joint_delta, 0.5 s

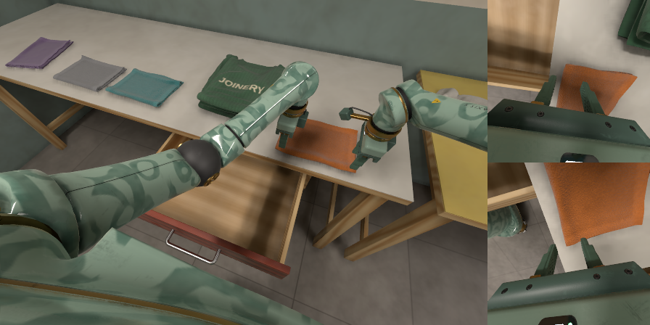R joints 93 21 -107 70 -114 80 -63, 584 -144 871, 8 0 -100, 100 0 8, 46. L joints 56 -6 -28 61 62 -129 -15, 586 69 870, 8 1 -100, 100 2 8, 47. Torso joints 327. Base. Head 22 55. Camera 137 27 1352, 53 21 -82, 37 -93 0

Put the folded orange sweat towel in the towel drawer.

R453462501419503466478500 L515502463405450636422500 B500500500 E500500
